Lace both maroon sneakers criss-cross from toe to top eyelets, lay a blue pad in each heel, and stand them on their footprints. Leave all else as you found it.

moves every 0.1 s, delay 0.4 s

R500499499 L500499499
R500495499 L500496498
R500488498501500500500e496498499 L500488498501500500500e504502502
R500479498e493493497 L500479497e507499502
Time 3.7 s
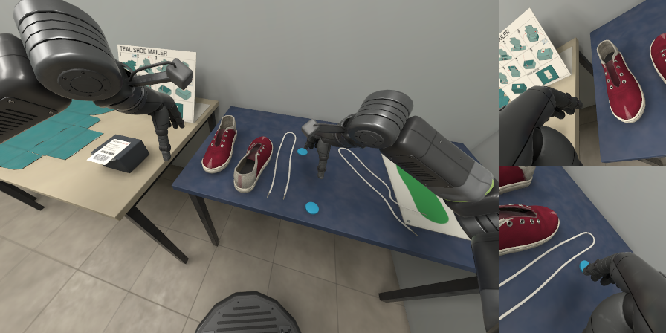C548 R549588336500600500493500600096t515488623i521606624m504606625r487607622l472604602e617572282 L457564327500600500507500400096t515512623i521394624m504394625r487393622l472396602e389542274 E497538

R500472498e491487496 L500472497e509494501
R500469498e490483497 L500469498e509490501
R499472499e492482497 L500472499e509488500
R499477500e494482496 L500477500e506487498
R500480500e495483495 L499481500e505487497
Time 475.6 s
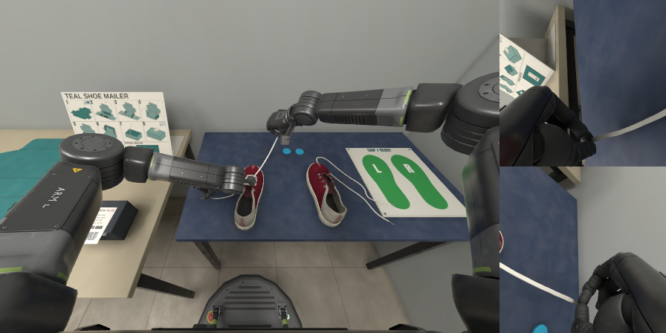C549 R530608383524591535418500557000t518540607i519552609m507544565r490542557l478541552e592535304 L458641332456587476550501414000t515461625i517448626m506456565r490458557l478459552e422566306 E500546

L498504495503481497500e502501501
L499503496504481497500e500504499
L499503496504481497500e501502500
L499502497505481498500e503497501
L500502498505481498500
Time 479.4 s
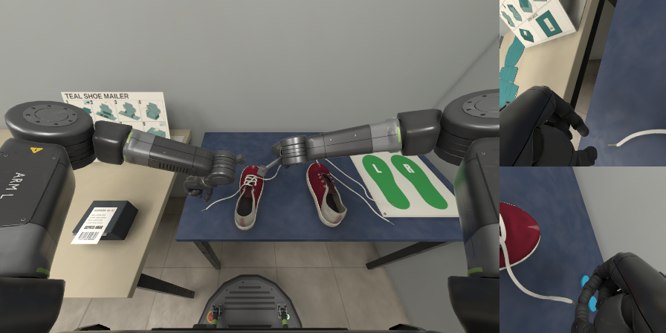C549 R535624357536592516461499592000t518540607i519552609m507544565r490542557l478541552e594543305 L460631325488597477577495436005t515468624i515438625m507456574r490460566l479460560e417548305 E500546

R503510481500520501500 L506492506501519493500
R503508485500520502500 L507493505500520493500
R502506488500520503500 L507492506500520493500
R502505489500520503500 L507492506500519493500
R502504490501520502500e492509503 L507492506500519493500
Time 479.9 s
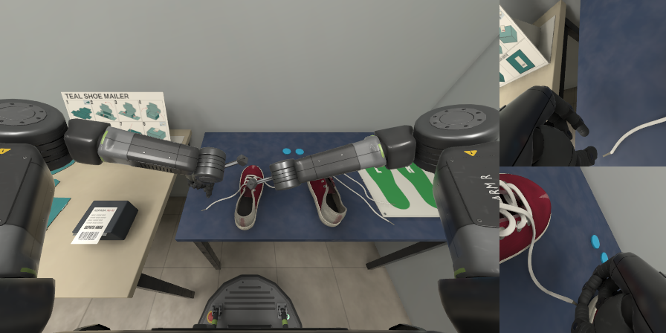C549 R537633342537593503495499600000t518540607i519552609m507544565r490542557l478541552e590550308 L464628329491598480550487415005t515468624i515438625m507456574r490460566l479460560e409546301 E500546

R502505490501520502500e492509503 L507492506500519494500e486496490
R501505490501520503500e494510502 L507492506501519494500e487496491
R501506490501520503500 L506493506500519493500e487497490
R501506490502520503500 L507493506500520493500
R501506490502520503500 L507492507500520493500
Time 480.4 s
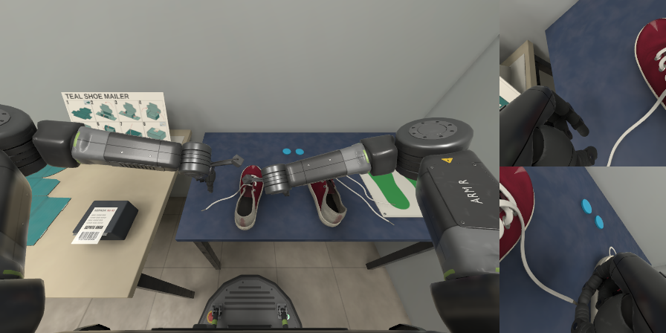C549 R539637336532594490530500595000t518540607i519552609m507544565r490542557l478541552e587557309 L467625332497598482517483403005t515468624i515438625m506456574r490460566l479460560e401545296 E500546

R501507490503519503500 L507493506500519493500
R500507490503519503500e494504502 L507492506500519493500
R499507491503520503500e492501503 L507492506500520493500
R498506492503520503500e493504502 L507492507500520493500
R498506492504520502500e494507501 L507492507500519493500
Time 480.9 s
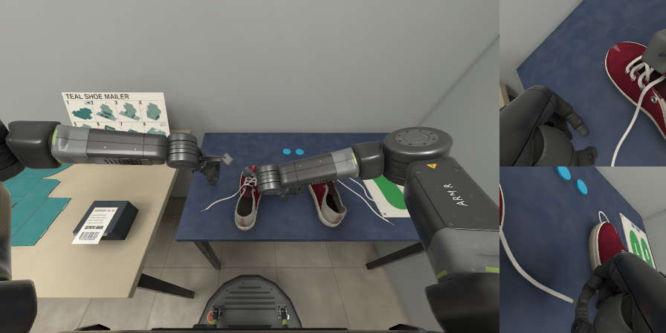C549 R539641331522596483561500579000t518540607i519552609m507544565r490542557l478541552e584563309 L471622336502599483481484403005t515468624i515438625m507456574r490460566l479460560e396544292 E500546

R498506492504520502500e492502502 L507492506500520493500
R498506493504520502500e492501502 L507492506501520493500
R497506494504519502500e494505501 L507493507501520494500
R497506493504519502500e496510500 L507493506500520494500
R496506494505520502500 L508493506500519494500
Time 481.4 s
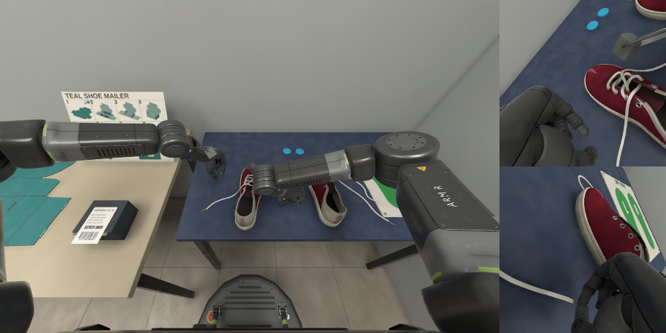C549 R538644327511598483584500554000t518540607i519552609m507544565r490542557l478541552e582565310 L474618340508598481449488415005t515468624i515438625m507456574r490460566l479460560e393544290 E500546

R496506494505520501500 L507493505500517494500
R497506495507516501500 L506495503500513496500
R496506496509510501500e502520494 L504496502500509497500
R497506494509505501500e507533488 L502497501500506498500
R498506488e508539485 L502498501500505498500
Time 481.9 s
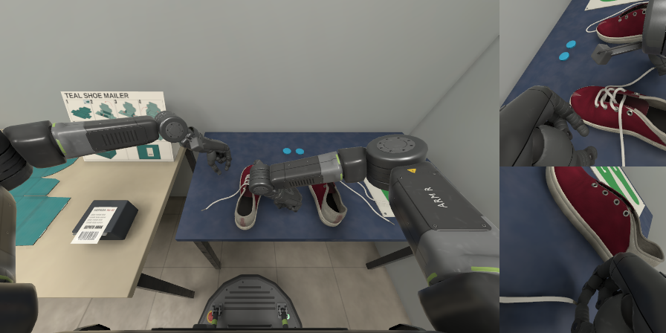C549 R536647324503599488598500522000t518540607i519552609m507544565r490542557l478541552e579568310 L478614343512597478422495437005t515468624i515438625m506456574r490460566l479460560e394550291 E500546

R499504487503501500500t501504497i501496497e506531487 L502499500500504499500
Rt500500498i500501498m500500504r500498503l501498502e503516493 L502498500
Rt500494499i499507499m500500506r500498507l501498504 L501498499
Rt500493500i499509500m500500506r500499505l500499504
Ri499508500m500500502r500500503l500499503
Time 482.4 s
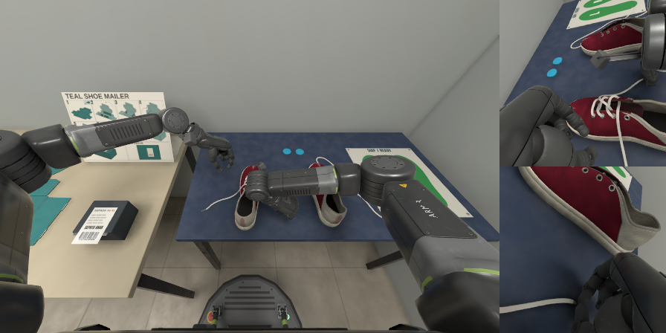C549 R534651321500600499600500505000t518540607i519552609m507544565r490542557l478541552e580581306 L479613345513596476413500450005t515468624i515438625m507456574r490460566l479460560e396555293 E500546

Ri499504500m500500502r500500502l500500502
Rm500500503r500500502
Rm500500502r500500502l501500502
Rm500500502r500500502
Rl500500502
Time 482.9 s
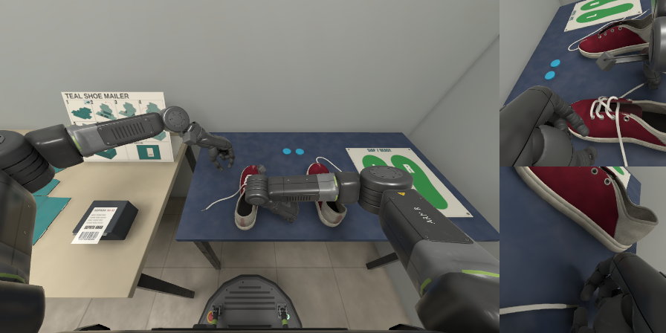C549 R534652320500600500600500505004t518534607i518560608m507544571r490540563l478539556e581585304 L480613345513596476412500452005t515468624i515438625m506456574r490460566l479460560e397555293 E500546

Rl500500501
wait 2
R501487498500497500500e503490503
R502475498500493500500e505478507
R502471499500487500500e505466510
R501477499499483500500e503461511
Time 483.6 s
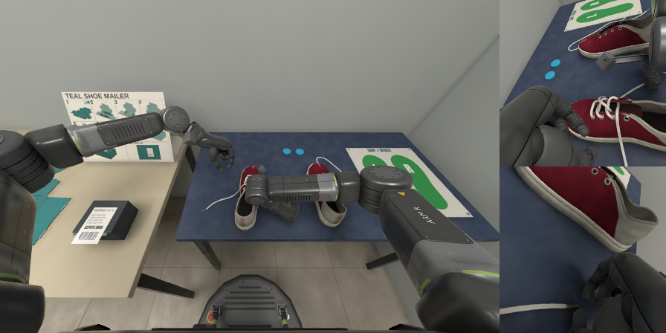C549 R533652320500600500600500505005t518532607i518562608m507544574r490540566l479539560e581585305 L480613345513596476413500452005t515468624i515438625m506456574r490460566l479460560e396555293 E500546

R501481500499480500500e505467507
R502483501499480500500e508477503
R503486503500480501500e511484499
R503489504500480501500e513485498
R504490506500480501500e514484497
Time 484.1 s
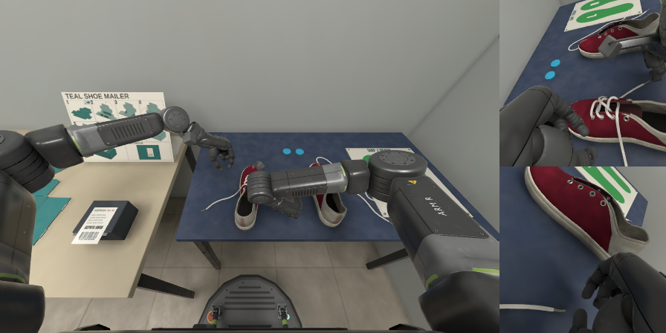C549 R534642320500600500598500521005t518532607i518562608m507544574r490540566l479539560e582573308 L480613345513596476413500452005t515468624i515438625m506456574r490460566l479460560e396555293 E500546

R504492506500480501500e514485496
R505493507500480501500
R505494507500480501500
R505495507500480501500
R505494507500480501500
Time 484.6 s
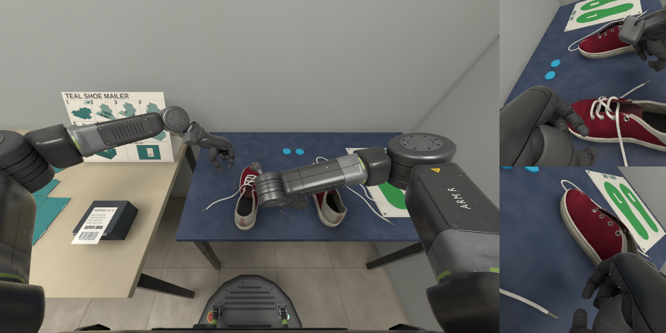C549 R535636322499600499585501553005t518532607i518562608m507544574r490540566l479539560e587564308 L480613345513596476413500452005t515468624i515438625m506456574r490460566l479460560e396555293 E500546

R505494507500480501500
R505494507501480501500e521488489
R505495507501480502500e520487488
R505494507500480502500
R505494507500480501500
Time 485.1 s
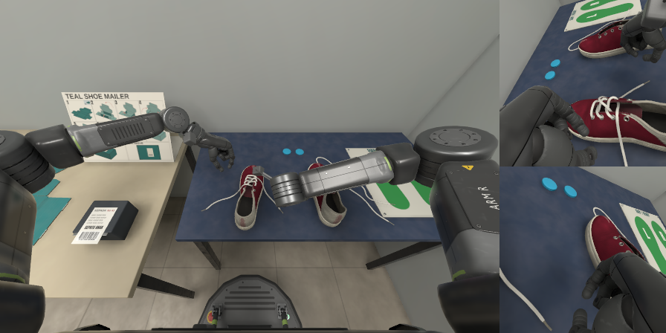C549 R537634326498600498561503579005t518532607i518562608m507544574r490540566l479539560e596558305 L480613345513596476413500452005t515468624i515438625m507456574r490460566l479460560e396555293 E500546

R505494507500480501500
R505494507500480501500
R504494507500480501500
R504494508501480501500e517490485
R505494508500480501500
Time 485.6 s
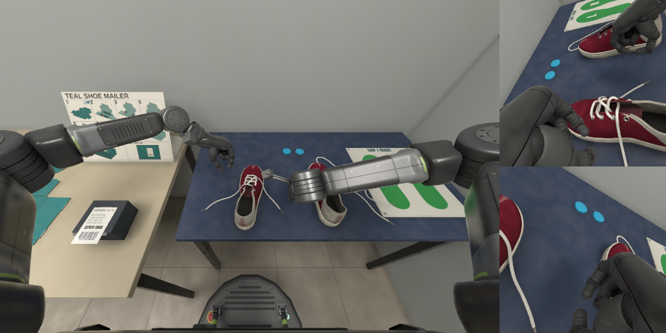C549 R539631329496600498530503595005t518532607i518562608m507544574r490540566l479539560e606552299 L480613345513596476413500452005t515468624i515438625m507456574r490460566l479460560e396555293 E500546

R505494508500480501500
R505495507500480502500
R504495507500480502500
R505494507500480501500
R504494507500480501500
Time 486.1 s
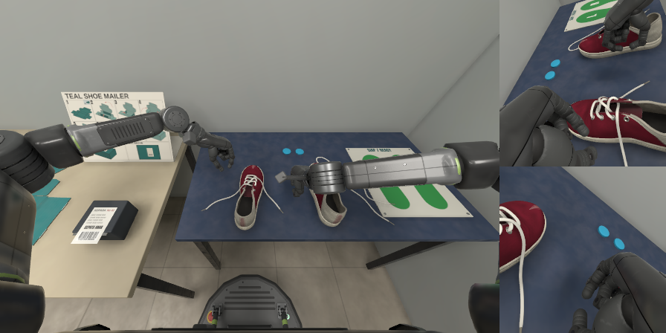C549 R541628334496600497495503600005t518532607i518562608m507544574r490540566l479539560e615548291 L480613345513596476413500452005t515468624i515438625m506456574r490460566l479460560e396555293 E500546

R504494507500479501500e505497493
R504495507500479501500e505502494
R505494507500479501500e507505493
R505495507500480501500
R504494507500480501500
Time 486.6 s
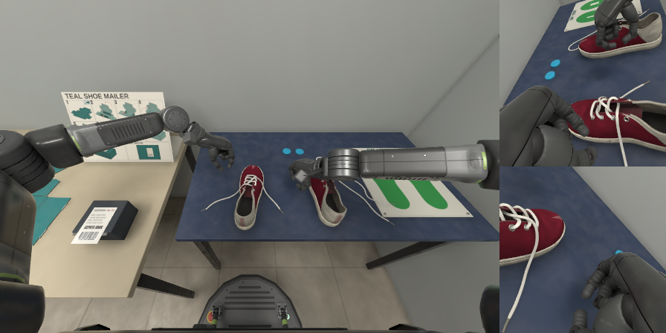C549 R543626338495600495461503592005t518532607i518562608m507544574r490540566l479539560e620544286 L480613345513596476413500452005t515468624i515438625m507456574r490460566l479460560e396555293 E500546

R503493507501479501500
R503494507501479501500
R503495506500482502500
R503496504500485501500
R502496502500489501500
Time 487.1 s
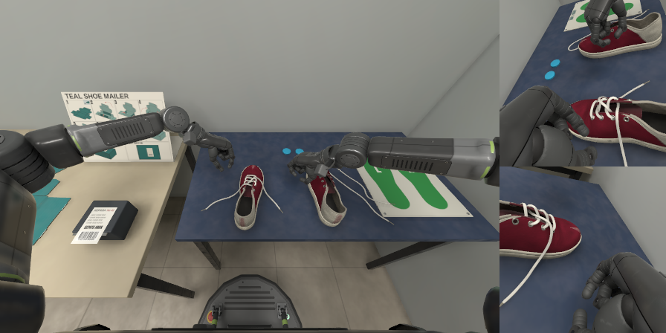C549 R545624342495600493432502573005t518532607i518562608m507544574r490540566l479539560e622545284 L480613345513596476413500452005t515468624i515438625m507456574r490460566l479460560e396555293 E500546

R501497501500492500500
R500498501500495500500
R500498501500495500500
hold
hold
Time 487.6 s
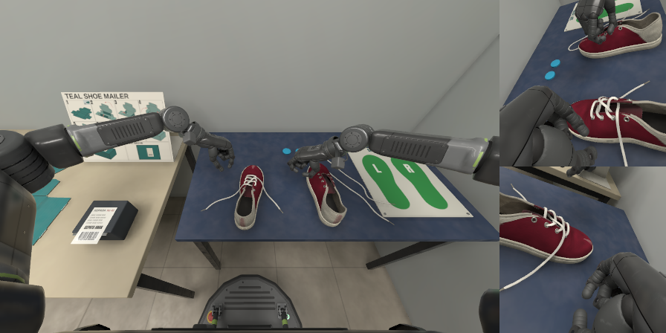C549 R547622345496600492414500551005t518532607i518562608m507544574r490540566l479539560e621549285 L480613345513596476413500452005t515468624i515438625m506456574r490460566l479460560e396555293 E500546

hold
R496499497498496500500 L499499500t500498500i500501501
R492499494496491501500 L499500500i500501500
R488500491493486501500 L499500500t501493498i501506498m500500497r500500498l500500498
R486501489492483501500 Lt500499500i500502500m500501500r499500500l500501500
